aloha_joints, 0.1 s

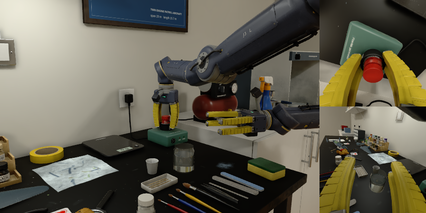R joints 39 14 -81 96 97 1 122, 456 251 909, 21 98 0, 98 -21 0, 75. L joints 61 3 -7 31 44 -111 172, 787 253 822, 1 0 -100, 71 71 0, 44. Camera -200 731 1104, 90 -41 -18, -41 -91 0
[1.058, 0.051, -0.129, 0.538, 0.764, -1.929, 3.004, 0.40, 0.679, 0.244, -1.421, 1.683, 1.701, 0.016, 2.136, 0.68]

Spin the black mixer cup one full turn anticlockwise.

[1.050, 0.009, 0.056, 0.550, 0.589, -1.942, 3.003, 0.37, 0.680, 0.244, -1.423, 1.684, 1.701, 0.017, 2.135, 0.68]
